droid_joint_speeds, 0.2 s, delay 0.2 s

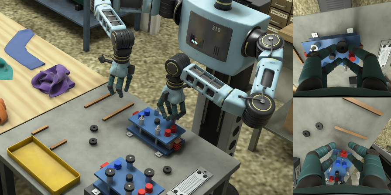R joints 92 48 -93 115 -89 88 47, 423 -152 145, 0 0 -100, -94 -34 0, 27, tips 18 -22 131, 19 22 131, -19 22 131, -19 -21 131. L joints 68 31 -75 119 -105 101 167, 366 57 118, 0 0 -100, 13 99 0, 23, tips 19 20 131, 19 -19 131, -19 -7 127, -19 8 127. Torso joints 743. Base. Camera 1442 819 1125, -63 -52 -58, -68 73 9

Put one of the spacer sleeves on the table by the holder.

[0.00, -0.14, 0.01, 0.08, 0.00, 0.01, 0.23, 0.75, 0.000, 0.000, 0.000, 0.000, 0.000, 0.000, 0.000, 0.000, 0.000, 0.000, 0.000, 0.000, 0.12, 0.00, 0.12, 0.03, 0.18, 0.12, -0.05, 0.93, 0.000, 0.009, 0.003, 0.000, -0.010, 0.000, 0.000, -0.008, 0.000, 0.000, 0.008, -0.001, 0.000, 0.000, 0.000, 0.00]
